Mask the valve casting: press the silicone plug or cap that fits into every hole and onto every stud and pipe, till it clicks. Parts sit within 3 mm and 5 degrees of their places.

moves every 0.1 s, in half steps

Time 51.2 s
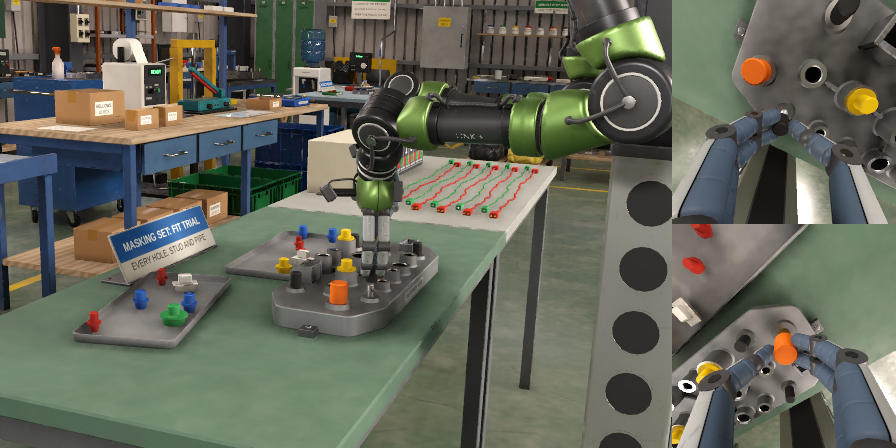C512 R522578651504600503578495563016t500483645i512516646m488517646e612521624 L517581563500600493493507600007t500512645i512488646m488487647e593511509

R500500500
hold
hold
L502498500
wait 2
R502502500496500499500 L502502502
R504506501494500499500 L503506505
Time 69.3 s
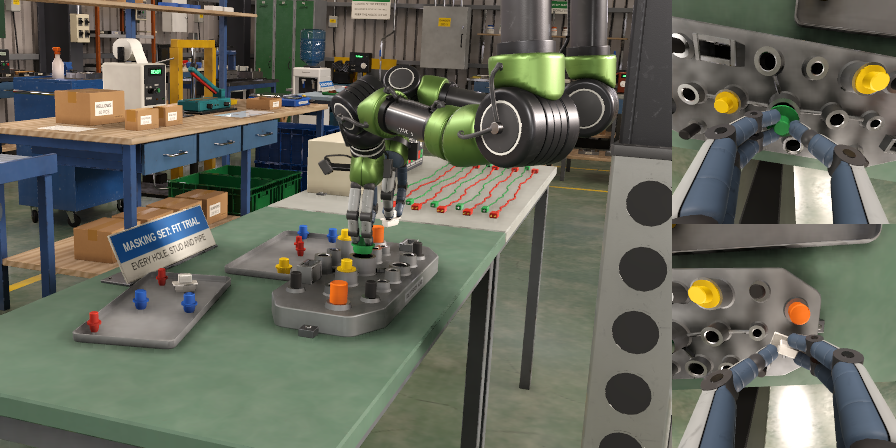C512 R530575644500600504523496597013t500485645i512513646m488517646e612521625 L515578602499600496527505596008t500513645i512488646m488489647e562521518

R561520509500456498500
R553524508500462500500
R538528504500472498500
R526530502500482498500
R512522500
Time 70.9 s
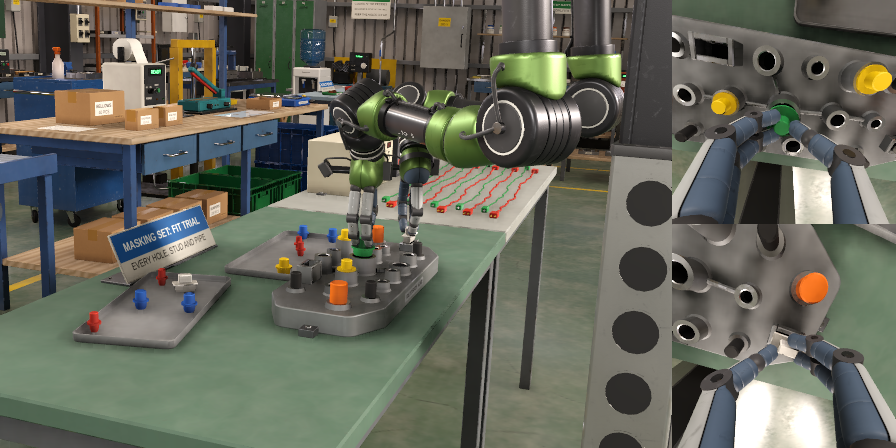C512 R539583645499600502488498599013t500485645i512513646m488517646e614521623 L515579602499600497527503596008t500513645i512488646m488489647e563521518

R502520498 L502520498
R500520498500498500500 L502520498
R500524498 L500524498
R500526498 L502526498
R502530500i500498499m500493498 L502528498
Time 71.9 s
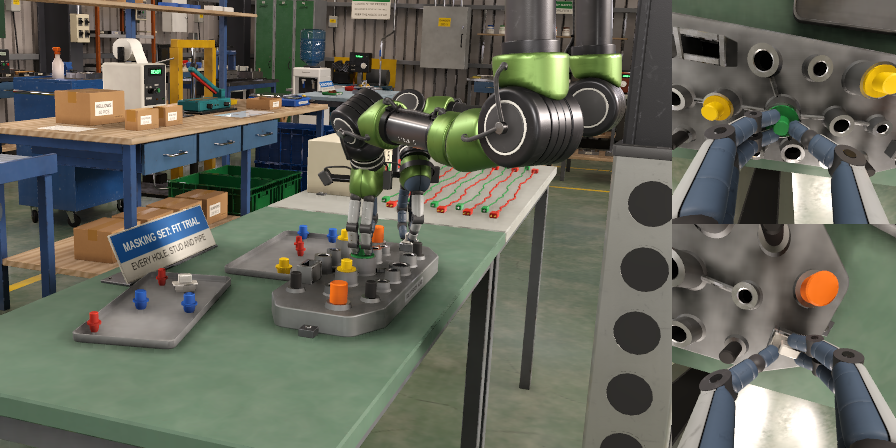C512 R539586645498600502487498599012t500486643i512512645m488518645e613521623 L515582602499600499527502596008t500513644i512487646m488488646e562521519

R502504502 L502500498
R502498502 L502496498
L502496498
Rt500507498i500497499 L502496498
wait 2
Rt500505498i500498499m500495498 L502498498t500495498i500504499m500504498
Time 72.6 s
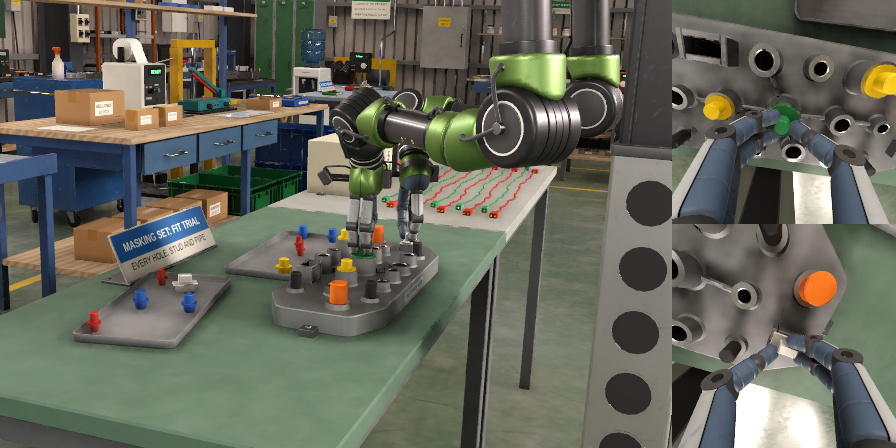C512 R539586645499600501487498599012t500485645i512512645m488517646e614521623 L515582602499600497527503596008t500513645i512488646m488489647e562521518

Rt500502500i500499500m500498500 Lt500498499i500501499m500501499
R500490500t500499500i500501500m500501500 L502486498t500501500i500499500m500499500
R498478500500502502500t500498500i500502500m500502500 L498474500t500502500i500498500m500498500
R486466510501506504500t500497500i500504500m500503500 L479466495500504500500t500503500i500497500m500496500
R472462524503510507500t500501500i500501500m500500499 L455466491500510500500t500500499i500500499m500499500
R449468543503516505500t500498500i500504500m500501500 L423474487500518500500t500507500i500493500m500491500
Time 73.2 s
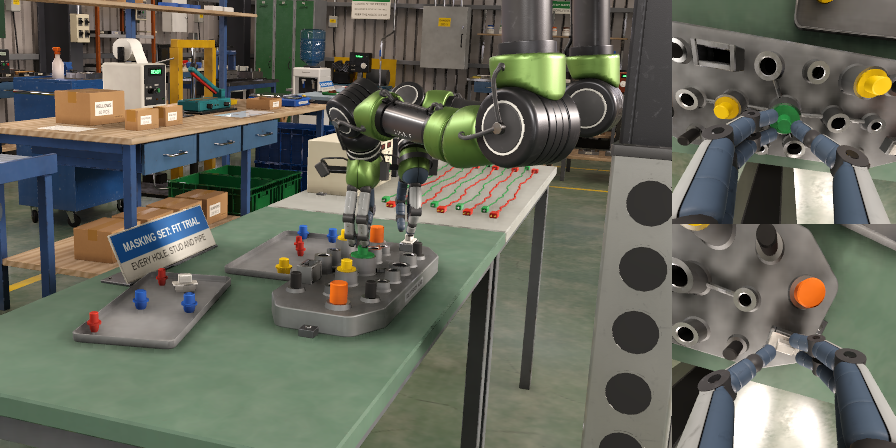C512 R537582646497600502489498599017t500483645i512514646m488520646e613521623 L512578602499600498529503596014t500516645i512485646m488486646e562521519

R427478560502522500500t500498500i500504500m500499500 L397484483500526500500t500509500i500490500m500489500
R412488574501528496500i500504501 L378496480500534500500t500509501i500491501
R403494581501532496500t500498500i500503501 L368504479500540500500
R401500582503534496500 L366508476500544500500
R401502582504536499500m500501500 L366510476500546500500
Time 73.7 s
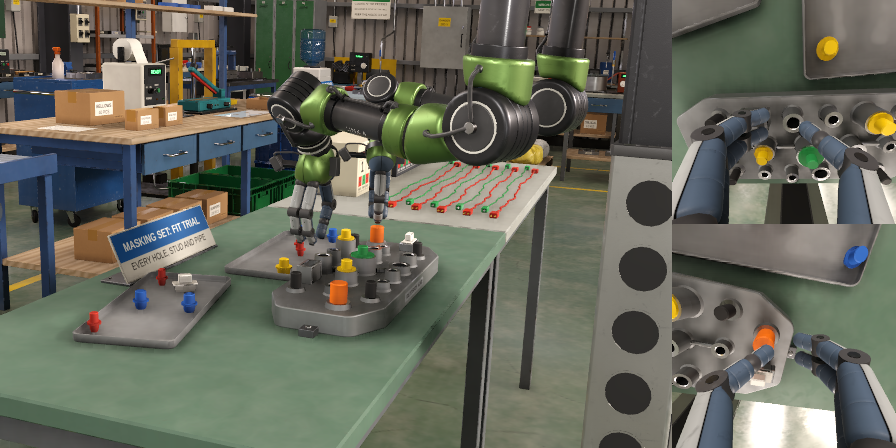C512 R521579660499600503507497600022t500480645i512519646m488519646e598522632 L490577598499600498549502587033t500526645i512476647m488475647e551522532

R403506581504538499500 L366514474500546500500
R405508581504540499500 L366516474498546502500
R405510581504540499500 L366518474498546502500
R403512581504540501500 L366520476500544502500
R403516581504538501500 L370522477500542502500
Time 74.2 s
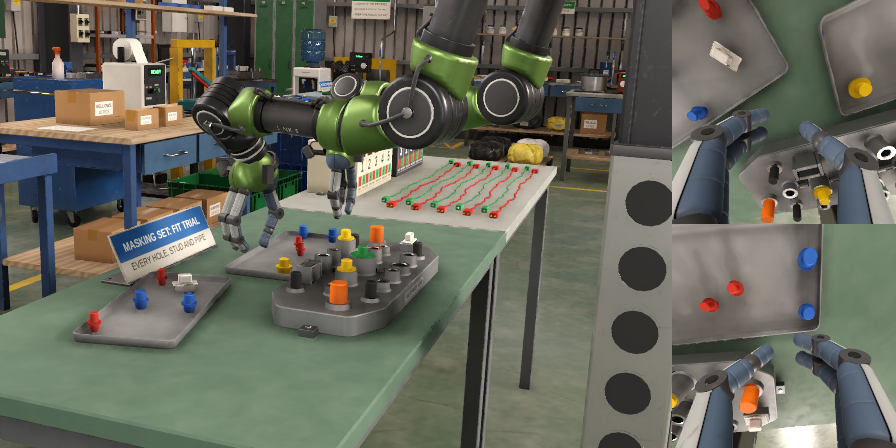C512 R503581675502600505532494595022t500480645i512519646m488520646e580518643 L465580594498600498573503569033t500526645i512476647m488475647e529518543

R408520577504536501500 L374526477500540502500
R417522569504530501500 L388528479500536502500
R431522559504524501500 L406528482500530500500
R449522543502516500500 L431526486500520500500
R470520528502510500500 L455522489500512500500
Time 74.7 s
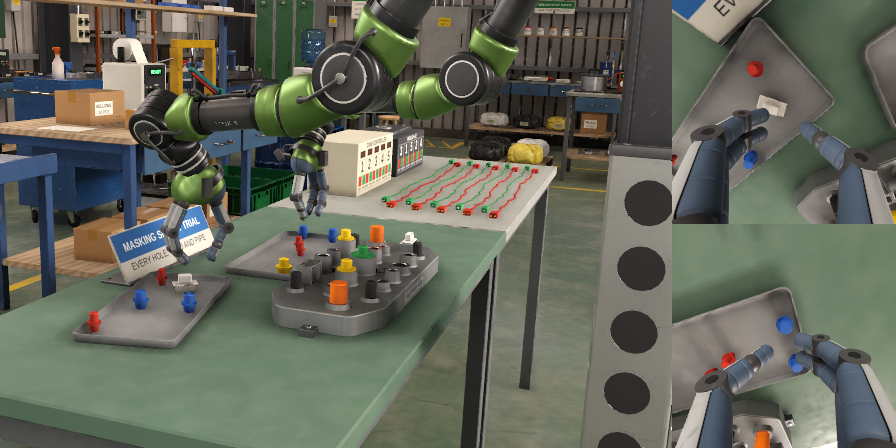C512 R487586688504600507549492587022t500480645i512519646m488520646e565511653 L443586591498600499586503551033t500526645i512476647m488475647e507507550

R486516514 L477516493
R495510505 L490510497
hold
hold
hold
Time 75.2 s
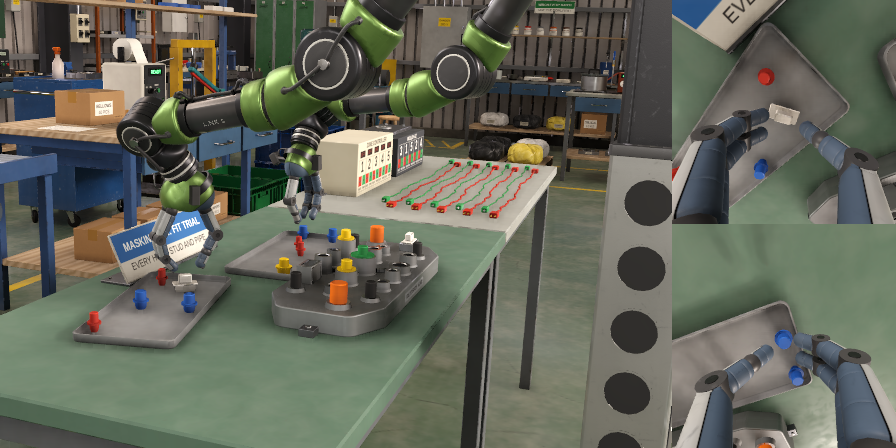C512 R485588690504600507551492586022t500480645i512519646m488520646e562509655 L440588590498600499587503549033t500526645i512476647m488475647e502504551

hold
R502508498 L504508501500500502500
R502518498 L504516501
R502526498 L506524499
R502528498 L504526499
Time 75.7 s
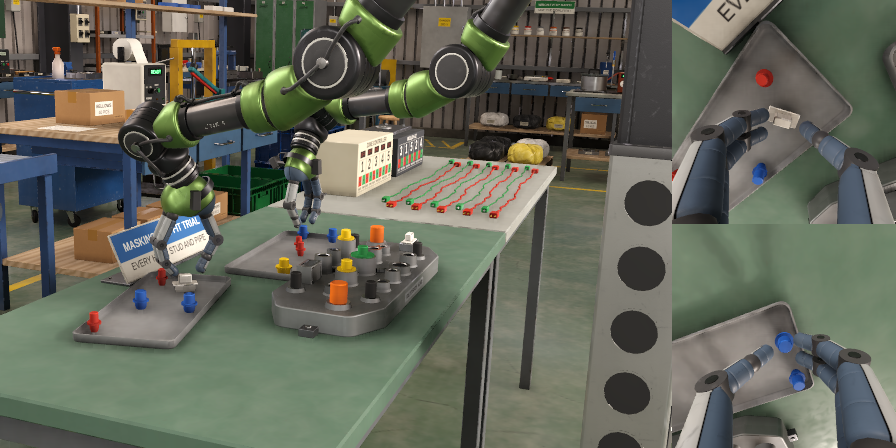C512 R485591690504600507551492586022t500480645i512519646m488520646e561508656 L440591590497600498587504549033t500526645i512476647m488475647e502504551

R502524498 L502522498
R502518498t500503500i500496500m500496500 L502518498t500496500i500504500m500504500
R502510498500500500500t500504500 Lt500490500i500505500m500511500
R502506498i500495500m500496500 L502506498t500495500i500505500m500510500
Rt500504500i500495500m500496500 Lt500495500i500505500m500505500
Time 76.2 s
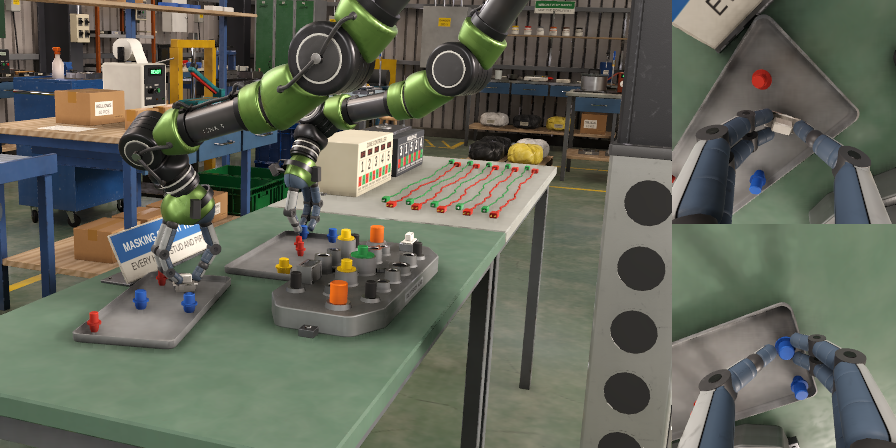C512 R485594690504600507551492586015t500483645i512515646m488516646e560507657 L440594590497600498587504549020t500519646i512480647m488483647e500502552

Rt500504500i500495500m500496500 Lt500499500i500505500m500503500
Rt500504500i500496500m500496500 Li500501500m500501500
R502496498t500499500i500499500m500501500 L502498498t500495498i500502499m500503499
R502486498t500502499i500497499m500498499 L504488499t500492497i500504498m500505498
R503472496t500506497i500495497m500496498 L506474499t500491497i500505498m500506498
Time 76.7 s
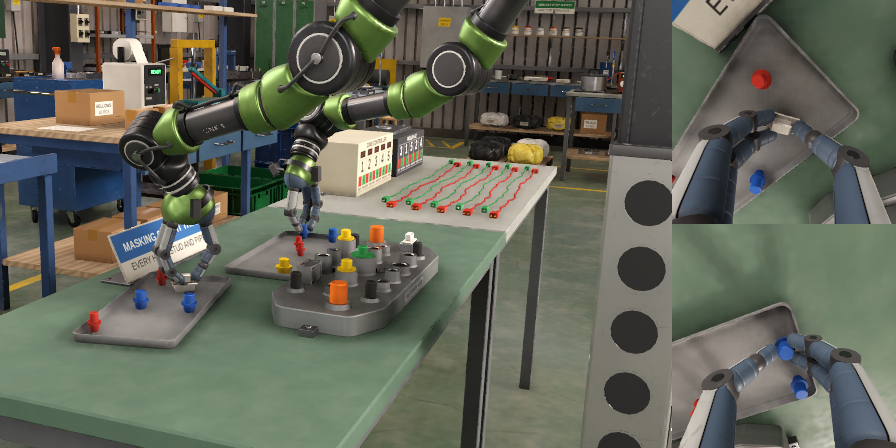C512 R485594690504600507551492586010t500485645i512512647m488513646e560507657 L440594590497600498587504549016t500517645i512482646m488486646e500502552

R511456481t500507497m500495498 L520460499500494500500
R520444462i500495498m500495498 L539450498500486500500
R536442433500498500500t500506498 L561450495500474500500
R548444408500496500500m500495498 L578450493500466502500
R559452387t500506498i500495498 L588456493500458500500
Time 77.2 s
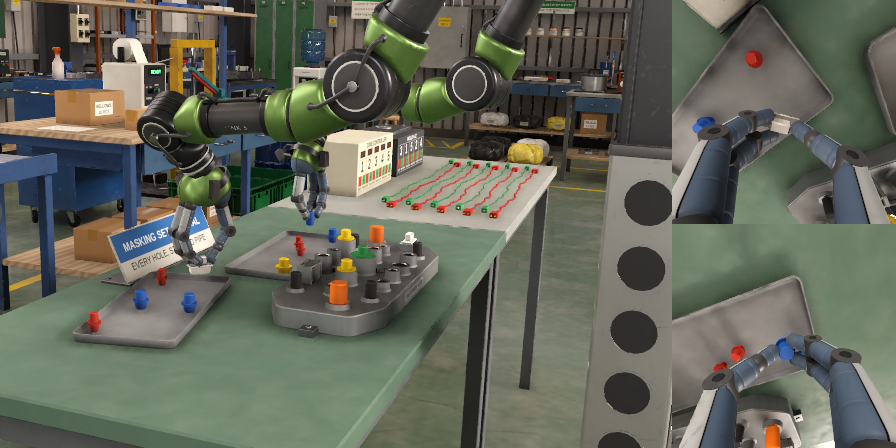C512 R489584680504600507550492586008t500487644i512511646m488513646e569514649 L448585590496600498580504560015t500516645i512481646m488488645e513511547

R563458376500496500500 L592460493500454500500
R566464370500496500500 L590466493500452500500
R566470370500494500500 L588470495500452500500
R566476368 L588474495500450500500
R566478368498494500500 L588476495500450500500
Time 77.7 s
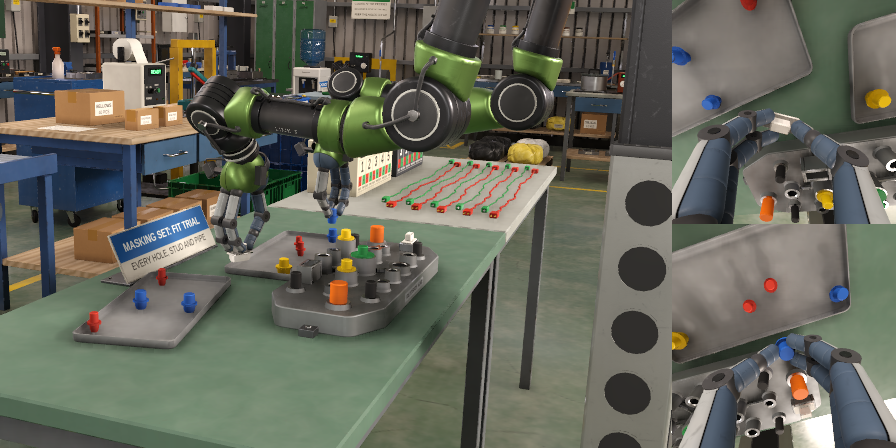C512 R501578656503600508548492588008t500487644i512511646m488513646e586520636 L465579589497600496558505582015t500516645i512481646m488488645e533519540

R568482368 L588478495502450500500
R568484368498494500500 L590478495502452500500
R566490368 L592482493502452500500
R563494372498496500500 L594484494500454498500
R560500383498496500500 L590490495500458498500
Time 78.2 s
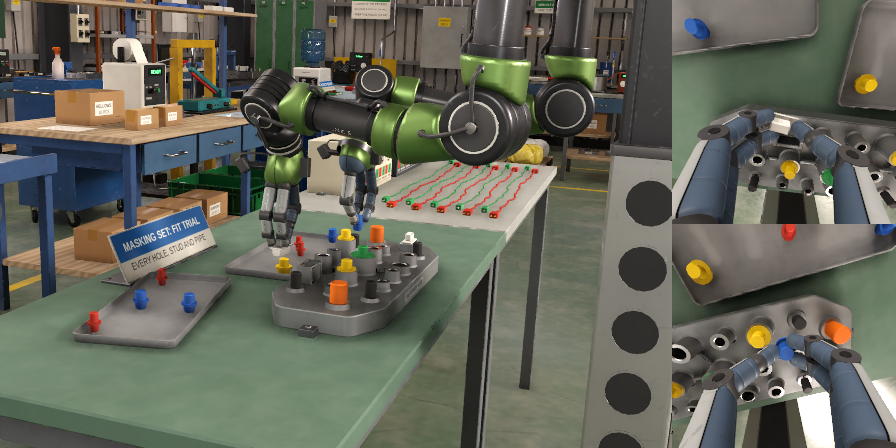C512 R513575631503600507545492589008t500487644i512511646m488513646e603522629 L482576588498600496529504596015t500516645i512481646m488488645e551522531

R551506400 L581496496500464500500
R539512427 L563506497502474500500
R525518453 L543514496500482500500
R514516474 L523514497
L512510500500496500500
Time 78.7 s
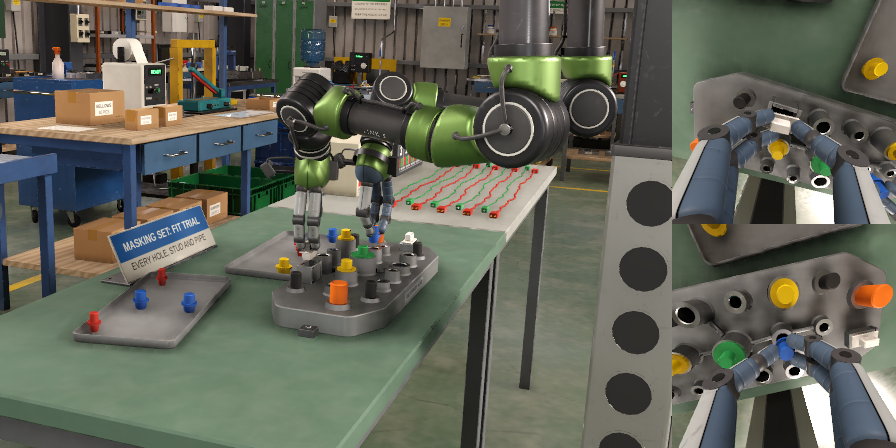C512 R519578619503600507544492590008t500487644i512511646m488513646e611521629 L492577587499600496514504599015t500517645i512481646m488488645e562521525

R503506494 L504506501
R502502498
hold
hold
hold
R500502500503500496500 L502502498504504503500
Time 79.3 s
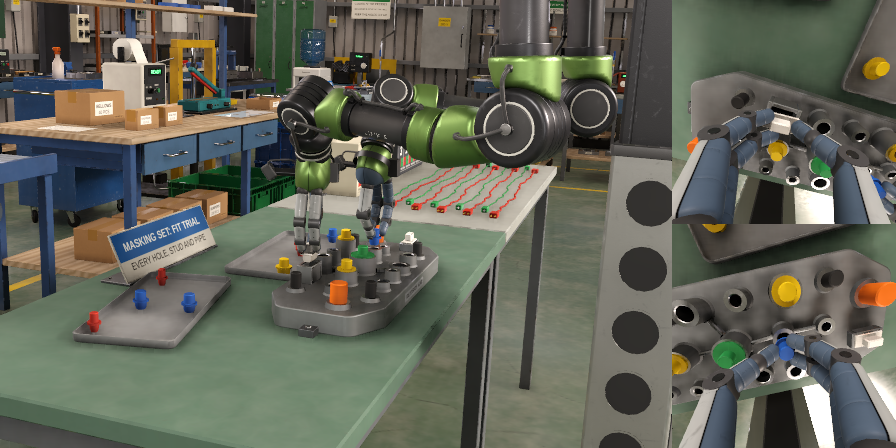C512 R520579619503600507544493590008t500487644i512511646m488513646e612521629 L492578587499600496514504599015t500517645i512481646m488488645e562521524

R498508500505500495500 L502506500505508507500
R498514500507500495500 L502512500
R502520500 L502516500
R502520500502500498500 L502520500
R502522500 L502520498
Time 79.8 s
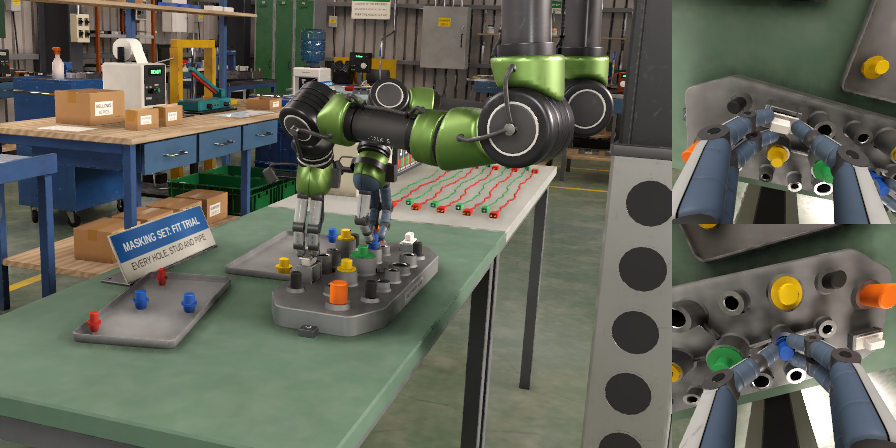C512 R519581619506599510544489589008t500487644i512511646m488513646e610522629 L492580587496600498517502598015t500517645i512481646m488488645e563521524

R502524500 L502524498
R502526500 L502526498
R502526498 L502526498
R502530498 L502530498
R502530500 L502530498
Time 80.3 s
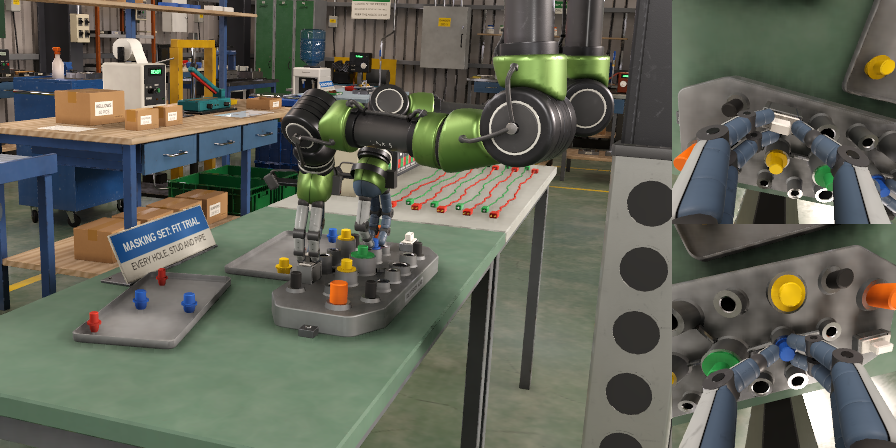C512 R519584619505599510544489589008t500488644i512512645m488513645e609521629 L492582587495600499517502598015t500517645i512481646m488488645e563521524

R502528500 L502528498
R502518502 L502518498
R502506502 L502506498
R502498502 L502498498
R502494500 L502492498
